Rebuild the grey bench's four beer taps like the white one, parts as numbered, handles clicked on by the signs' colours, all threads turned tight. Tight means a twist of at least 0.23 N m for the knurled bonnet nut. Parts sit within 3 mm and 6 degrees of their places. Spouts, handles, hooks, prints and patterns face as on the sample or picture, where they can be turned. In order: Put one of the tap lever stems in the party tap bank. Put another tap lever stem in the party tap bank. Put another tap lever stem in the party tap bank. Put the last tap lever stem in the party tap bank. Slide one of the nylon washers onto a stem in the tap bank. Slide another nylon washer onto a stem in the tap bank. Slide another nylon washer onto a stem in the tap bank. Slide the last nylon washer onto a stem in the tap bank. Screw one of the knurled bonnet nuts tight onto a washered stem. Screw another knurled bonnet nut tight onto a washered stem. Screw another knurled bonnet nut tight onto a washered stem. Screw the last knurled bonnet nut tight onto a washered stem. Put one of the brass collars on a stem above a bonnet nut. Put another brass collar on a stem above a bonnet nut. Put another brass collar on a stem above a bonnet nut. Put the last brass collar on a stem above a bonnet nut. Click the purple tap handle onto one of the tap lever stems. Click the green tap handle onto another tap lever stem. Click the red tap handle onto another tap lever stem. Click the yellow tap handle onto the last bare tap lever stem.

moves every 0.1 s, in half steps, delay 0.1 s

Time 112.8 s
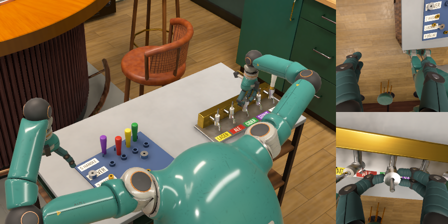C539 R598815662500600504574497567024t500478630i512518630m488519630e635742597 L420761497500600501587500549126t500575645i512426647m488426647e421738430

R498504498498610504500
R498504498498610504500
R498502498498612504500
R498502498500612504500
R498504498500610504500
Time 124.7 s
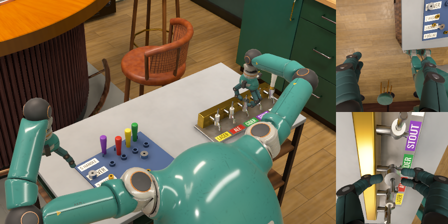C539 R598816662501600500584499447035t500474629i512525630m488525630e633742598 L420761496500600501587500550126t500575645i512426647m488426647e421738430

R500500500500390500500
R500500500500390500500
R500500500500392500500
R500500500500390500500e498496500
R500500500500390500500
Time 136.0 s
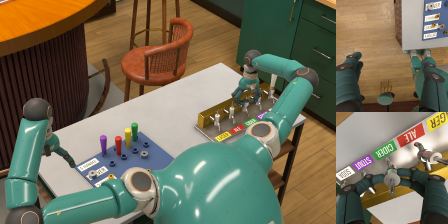C539 R599816661501600500402501479024t500477630i512518631m488520631e633740598 L420761496500600501587499549126t500575645i512426647m488426647e421738430

R501498508502560500500t500519489i500484491m500483490
R501498508502558500500t500520489i500483491m500482490
R501498508502536500500
R501498508502514500500
hold
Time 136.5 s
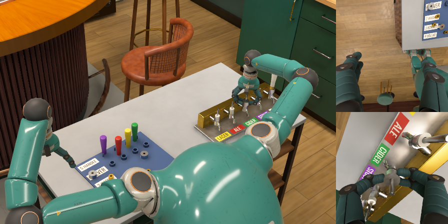C539 R598816661501600500403501524023t500478630i512517631m488519631e633740598 L420761496500600501587499549126t500575645i512426647m488426647e421738430

hold
R503498508500498500500t500515492i500487493m500486492
Rt500505498i500495498m500495498
R503498508502496500500t500499500i500501500m500501500
R503498508502494500500t500498500i500502500m500502500
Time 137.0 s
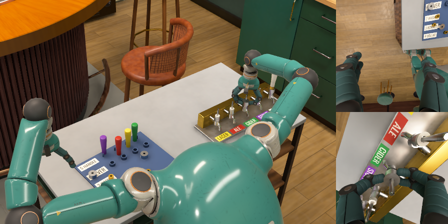C539 R598816661501600500403501525024t500477630i512517631m488519631e633740598 L420761496500600501587499549126t500575645i512426647m488426647e421738430

R501500508500482500500t500497500i500504500m500504500
R500502506500466500500t500496500i500504500m500505500
R500502502500440500500t500496499i500507499
R500500498500418500500t500498500i500505500
R500500498500410500500t500501500i500503500e498496500
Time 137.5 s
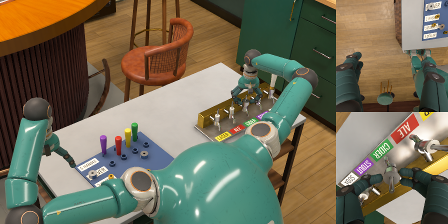C539 R598816662501600500400501490035t500472630i512524631m488525631e633741598 L420761497500600501587500549126t500575645i512426647m488426647e421738430

R502500500500410500500
R500498502500408500500
R500500500500408498500
R500500500500408498500
R500500500500410500500t500505500i500496500m500495500
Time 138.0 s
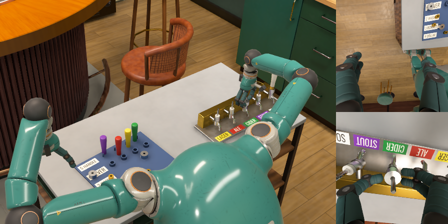C539 R598816662501600500450500413035t500474630i512525631m488525631e633741599 L420761497500600501587500549126t500575645i512426647m488426647e421738430

R500500500500410500500t500506500i500495500
R500502500500412500500i500495500m500495500
R500500500500424500500i500495500m500495500
R500500500500440500500t500498499i500499499m500499499e498496500
R500500500500468500500t500500498i500498498m500498498
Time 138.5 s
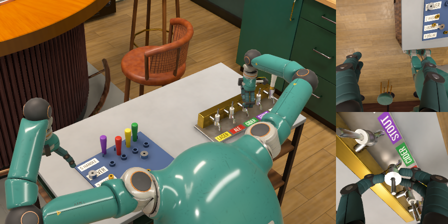C539 R598816662501600500522500402026t500478630i512521631m488520631e633742598 L420761496500600501587499549126t500575645i512426647m488426647e421738430

Rt500503497i500497498m500497498
R502500502500498500500t500502499i500498499m500498499
R502498502500502500500t500501500
R500498502500516500500i500498499
R500500502500534500500t500501499i500497499m500497499
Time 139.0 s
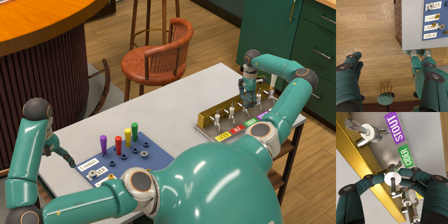C539 R598816662501600500524500403026t500478629i512521630m488520631e633741598 L420761496500600501587499549126t500575645i512426647m488426647e421738430

R500500500500566500500t500502499
R500500500500594500500m500496498
R500500500500606500500t500503499i500497499m500496498
R498500502500610500500t500504499i500496499m500494498
R498498502500610500500e498494498
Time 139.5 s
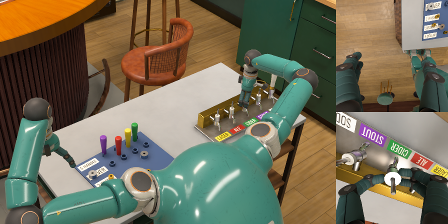C539 R599816662501600500442500419025t500478629i512520630m488520630e633742598 L420761497500600501587500549126t500575645i512426647m488426647e421738430

R498498502502606500500
R498500502502590500500t500504498i500495498m500495498
R500500502500570500500
R500500502500540500500
R498500502500514500500
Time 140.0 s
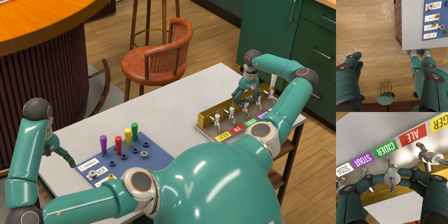C539 R599816662501600500403501476024t500478629i512520630m488519630e633741598 L420761496500600501587500549126t500575645i512426647m488426647e421738430

hold
hold
R498500502500526500500t500509496i500492497m500493497
R498500502500552500500t500516492i500487494m500488494
R500498502500560500500t500519489i500485492m500485492
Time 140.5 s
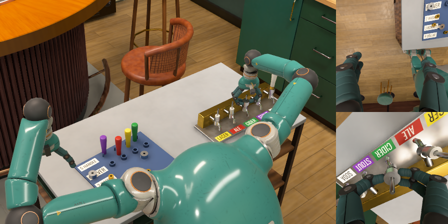C539 R599816662501600500400501493024t500478629i512519630m488518630e633741598 L420761496500600501587500549126t500575645i512426647m488426647e421738430

R500498502500556500500t500519489i500484492m500484492e496492500
R498498502500536500500t500519489
Ri500483492
R498500502500502500500
hold
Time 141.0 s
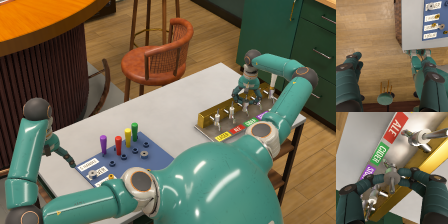C539 R599816662501600500403501526023t500479629i512519631m488518631e633740598 L420761496500600501587500549126t500575645i512426647m488426647e421738430

Rt500515492i500487494m500488494
Rt500505497i500495498m500496498
R498500502500498500500t500499500i500501500m500501500
R498500502500496500500t500498500i500502500m500502500
R498500502500494500500t500497500i500504500m500504500
R498500500500482498500t500496500i500505500m500505500
R500500498500466498500t500496500m500505500
R500500498500440500500m500504500
